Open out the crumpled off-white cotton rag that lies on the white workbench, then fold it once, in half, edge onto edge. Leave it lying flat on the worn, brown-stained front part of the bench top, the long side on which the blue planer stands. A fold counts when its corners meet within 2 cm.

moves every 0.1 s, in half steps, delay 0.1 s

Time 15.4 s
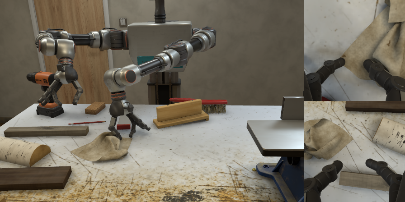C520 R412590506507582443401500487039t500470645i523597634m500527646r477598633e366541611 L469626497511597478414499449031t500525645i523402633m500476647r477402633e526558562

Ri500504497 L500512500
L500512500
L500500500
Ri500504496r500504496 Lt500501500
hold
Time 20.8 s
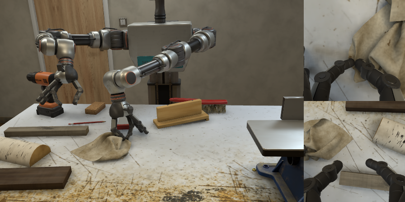C520 R412590506507582443401500487039t500470645i523603629m500527646r477602629e366541611 L469627497512597479414500449000t500510644i523415642m500493647r477415642e524559563

L500472500i500504502r500504502
L499464502t500491496i500502501m500515493r500502501
L499464502t500494498i500502501m500510496r500502501
L500474500
L501488498
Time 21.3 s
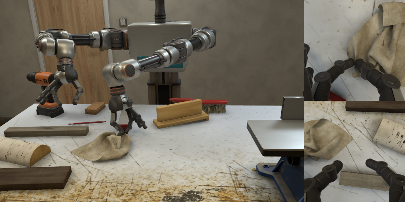C520 R412590506507582443401500487039t500470645i523603629m500527646r477602629e367541611 L468619497512597479414500449000t500510645i523419644m500493647r477419644e525555562

L501496498
hold
Li500500499r500500499
hold
hold
R500500500 L500496500
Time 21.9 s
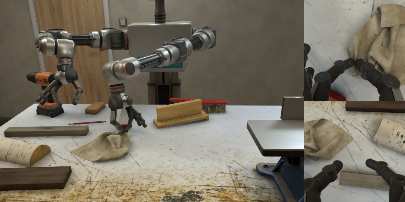C520 R412590506507582443401500487039t500470645i523603629m500527646r477602629e366541611 L469618497512597479414500449000t500510645i523420644m500493647r477420644e525554562

R500498500498500499500 L500488500
R501494503496498499500 L502472501i500500501r500500501
R502492505492496499500 L503454499
R510488506488496497500 L508436490497500503500
R519484506486494497500 L516426483492498503500
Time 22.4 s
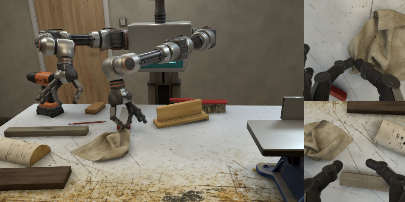C520 R413589506509580441401500486039t500470645i523603629m500527646r477602629e366542612 L469612497512597479414500449000t500510645i523419644m500493647r477418644e526550561

R530482506484492496500 L526416472489498506500
R539480505483492495500 L533412466486498509500i500500499r500500499
R543480505481492494500 L537410461484498509500
R547480506479492494500 L535408460484498509500
R559480502479492494500 L533410461485498511500
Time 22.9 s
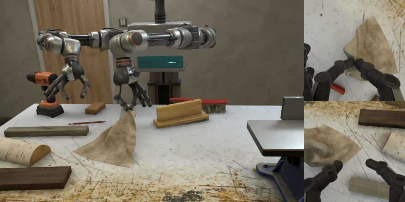C520 R423583507517568429402502478039t500470645i523603629m500527646r477602629e363543616 L477586488506594466415487449000t500510645i523420644m500493647r477420644e543534555

R574482498481490494500 L535416462483498510500
R590484495481490494500e516492470 L537420461484498509500i500500501r500500501
R600484493481492494500 L538420459484498509500
R604482492481492494500 L535420460483496510500
R602482493481492494500 L533420461483496510500
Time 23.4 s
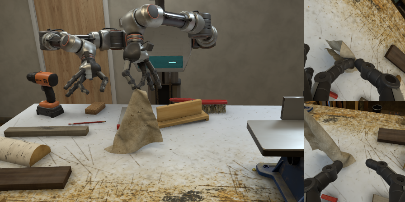C520 R443578506526554420404502470039t500470645i523603629m500527646r477602629e367542609 L486565478499588453418473450000t500510645i523418644m500493647r477418644e552525554

R597484494481492494500 L532424463484498509500
R591486493483492495500 L529432466484498509500i500499499r500499499
R573488495486494497500e534510458 L524444473489498506500
R553492496491496496500e528506468 L516458481492500503500i500500499r500500499
R540494497493496497500e520506478 L509470488495500502500i500501500r500501500
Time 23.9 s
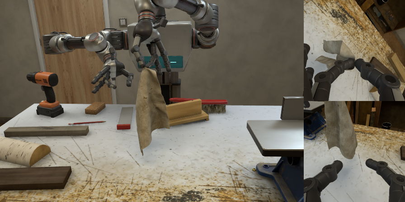C520 R469574504534539414407500464039t500470645i523603629m500527646r477602629e377545595 L494545468493581442422459453000t500510645i523419644m500493647r477419644e559518555

R529498499494498498500e516508483 L506478491
R516500498e511504489 L504488495497500501500
R509500499 L503494497
hold
hold
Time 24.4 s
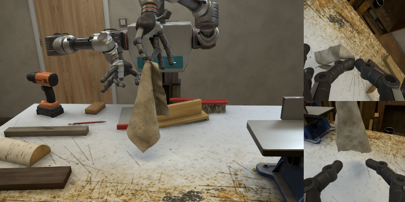C520 R477573504536535413407501462039t500470645i523603629m500527646r477602629e381546591 L496540466492579439422457454000t500510645i523419644m500493647r477419644e559516556

hold
hold
hold
hold
hold
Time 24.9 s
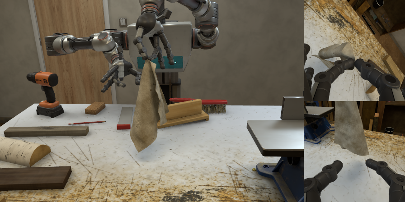C520 R476573504536535413407501462039t500470645i523603629m500527646r477602629e381546591 L496540466492579439422457454000t500510645i523419644m500493647r477419644e559516555

hold
hold
hold
hold
hold
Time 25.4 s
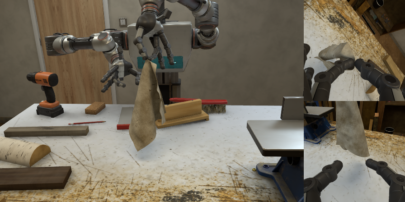C520 R476573504536535413407501462039t500470645i523603629m500527646r477602629e381546591 L496540466492579439422457454000t500510645i523419644m500493647r477419644e559516555

hold
hold
hold
hold
hold
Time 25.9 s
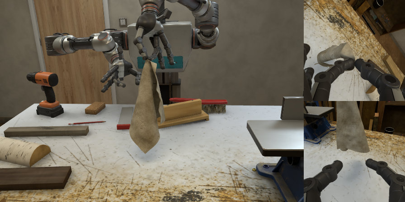C520 R476573504536535413407501462039t500470645i523603629m500527646r477602629e381546591 L496540466492579439422457454000t500510645i523419644m500493647r477419644e559516555

hold
hold
hold
hold
hold
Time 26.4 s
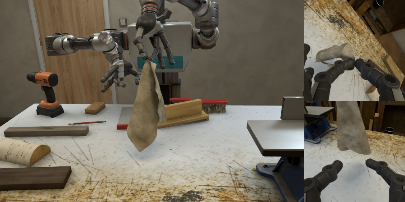C520 R476573504536535413407501462039t500470645i523603629m500527646r477602629e381546591 L496540466492579439422457454000t500510645i523419644m500493647r477419644e559516555

hold
hold
hold
hold
hold
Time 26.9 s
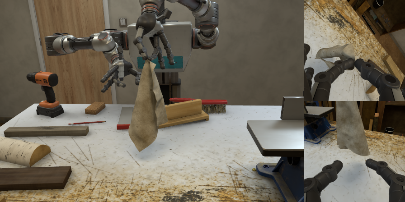C520 R476573504536535413407501462039t500470645i523603629m500527646r477602629e381546591 L496540466492579439422457454000t500510645i523419644m500493647r477419644e559516555

hold
hold
hold
hold
hold
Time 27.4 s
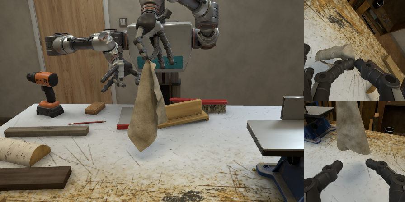C520 R476573504536535413407501462039t500470645i523603629m500527646r477602629e381546591 L496540466492579439422457454000t500510645i523419644m500493647r477419644e559516555

hold
hold
hold
hold
hold
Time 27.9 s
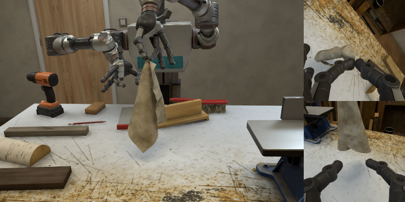C520 R476573504536535413407501462039t500470645i523603629m500527646r477602629e381546591 L496540466492579439422457454000t500510645i523419644m500493647r477419644e559516555

hold
hold
hold
hold
hold
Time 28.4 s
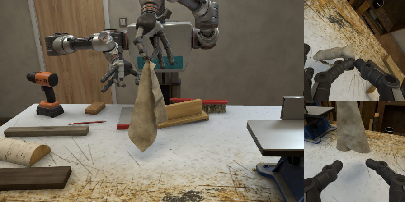C520 R476573504536535413407501462039t500470645i523603629m500527646r477602629e381546591 L496540466492579439422457454000t500510645i523419644m500493647r477419644e559516555

hold
hold
hold
hold
hold
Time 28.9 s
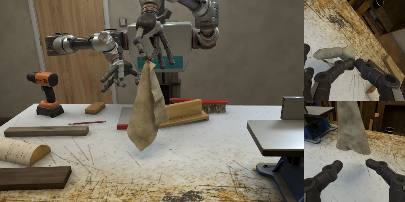C520 R476573504536535413407501462039t500470645i523603629m500527646r477602629e381546591 L496540466492579439422457454000t500510645i523419644m500493647r477419644e559516555

hold
hold
L500500500501498503500
L500500500500494504500
L500500500500484511500
L500500500501476518500
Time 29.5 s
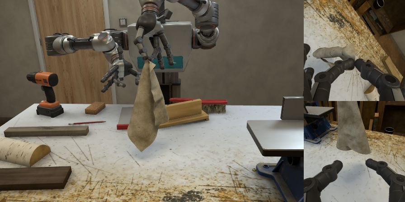C520 R476573504536535413407501462039t500470645i523603629m500527646r477602629e381546591 L496540466492579439425455451000t500510645i523419644m500493647r477419644e559516555

L500500500504472523500
L500500500503470525500t500493497i500501501m500513494r500501501
L500500500503468525500t500491496i500502501m500514493r500502501
L500500500503468525500t500490496m500516492
L500500500504468523500t500489495i500502501m500518491r500502501
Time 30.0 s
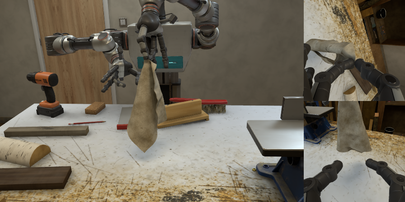C520 R477573504536535413407500462039t500470645i523603629m500527646r477602629e381546591 L496540466492579439454443432000t500509645i523421644m500493647r477421644e559516555

L500500500504468523500t500488495m500520490
L500500500503468525500t500487494m500521489
L500500500503470525500
L500500500503470525500
L500500500503468525500
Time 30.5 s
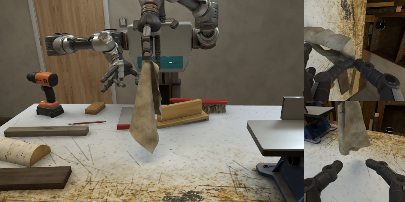C520 R476573504536535413407501462039t500470645i523603629m500527646r477602629e381546591 L496540466492579439491438422000t500509645i523422645m500493647r477422645e559516555

L500500500503468525500
L500500500503470525500
L500500500504472523500
L500500500503474519500
L500500500501482513500t500490495m500518491
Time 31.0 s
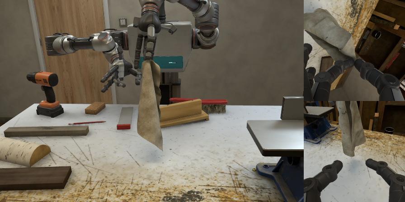C520 R476573504536535413407500462039t500470645i523603629m500527646r477602629e381546591 L496540466492579439528443423000t500509645i523422645m500493647r477422645e559516555

L500500500501490507500t500493497i500501500m500512494r500501500
Lt500495498i500500499m500511496r500500499
L500500500500500500500i500499499r500499499
Li500498499m500511495r500498499
Lt500494498i500498500r500498500
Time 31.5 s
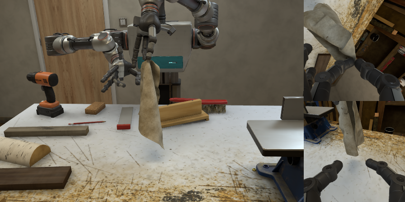C520 R476573504536535413407501462039t500470645i523603629m500527646r477602629e381546591 L496540466492579439536445424000t500510645i523422644m500493647r477422644e559516555

Li500498500r500498500
hold
hold
hold
hold
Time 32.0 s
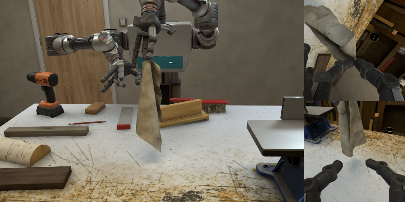C520 R476573504536535413407501462039t500470645i523603629m500527646r477602629e381546591 L496540466492579439536445424000t500510645i523420644m500493647r477420644e559516555

hold
hold
hold
hold
hold
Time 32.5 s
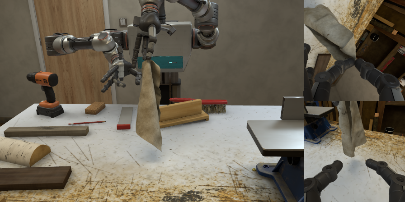C520 R476573504536535413407501462039t500470645i523603629m500527646r477602629e381546591 L496540466492579439536445424000t500509645i523420644m500493647r477420644e559516555

hold
hold
hold
hold
hold
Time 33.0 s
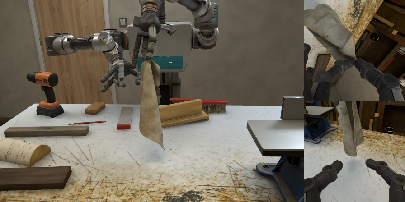C520 R476573504536535413407501462039t500470645i523603629m500527646r477602629e381546591 L496540466492579439536445424000t500509645i523420644m500493647r477420644e559516555

hold
hold
hold
hold
hold
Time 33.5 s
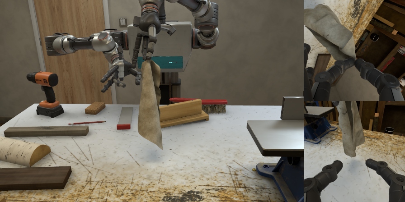C520 R476573504536535413407501462039t500470645i523603629m500527646r477602629e381546591 L496540466492579439536445424000t500509645i523420644m500493647r477420644e559516555

hold
hold
hold
hold
hold
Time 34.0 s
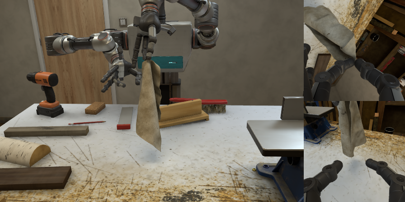C520 R476573504536535413407501462039t500470645i523603629m500527646r477602629e381546591 L496540466492579439536445424000t500509645i523420644m500493647r477420644e559516555

hold
hold
R502504494t500504500m500496500
R504510489t500505500
R509524478502500501500t500505500m500496500
R512536466504502501500t500505500m500496500
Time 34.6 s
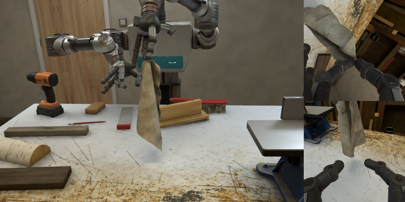C520 R477574502536535413407500462033t500473645i523603629m500524646r477602629e382547590 L496540466492579439536445424000t500509645i523420644m500493647r477420644e559516555

R515544457506504502500t500508498i500498502m500489497r500498501
R517548453506504502500t500502500i500499500m500499500r500500499
R517544453506502502500t500507498i500498502m500491497r500499501
R514540454503502503500t500499501i500501499m500503502r500502499
R513530458501502503500e531506476
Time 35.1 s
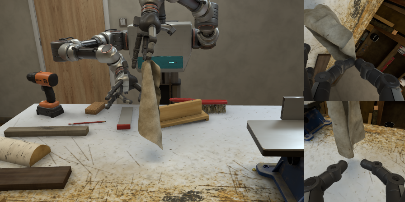C520 R481586490533540414407500464019t500480644i523602630m500517645r477602630e390552583 L496540466492579439536445424000t500509645i523420644m500493647r477420644e559516555

R514520460t500497501
R512514464
R510514470m500501500
R506508479
R504504491
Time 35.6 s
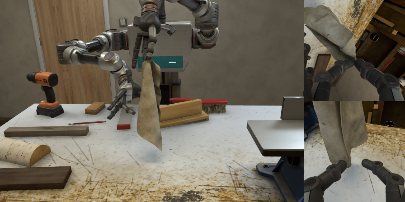C520 R485592480532541414406500465025t500478645i523603629m500521647r477603629e398553577 L496540466492579439536445424000t500509645i523420644m500493647r477420644e559516555

hold
R500500500
hold
hold
hold
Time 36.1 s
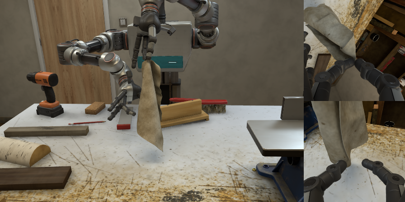C520 R485592479532541414406500465025t500478645i523603629m500521647r477603629e399554577 L496540466492579439536445424000t500509645i523420644m500493647r477420644e559516555

hold
hold
hold
hold
hold
hold
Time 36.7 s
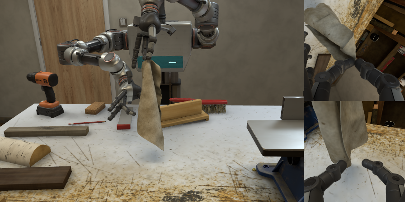C520 R485592479532541414406500465025t500478645i523603629m500521647r477603629e399554577 L496540466492579439536445424000t500509645i523420644m500493647r477420644e559516555

hold
hold
hold
R501498498
R503496497
R507494494
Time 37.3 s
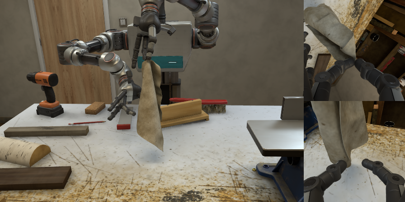C520 R485592479532541414406500465025t500478645i523603629m500521647r477603629e399554577 L496540466492579439536445424000t500509645i523420644m500493647r477420644e559516555

R510490491
R510490487
R507490483
R503490482
R500492483
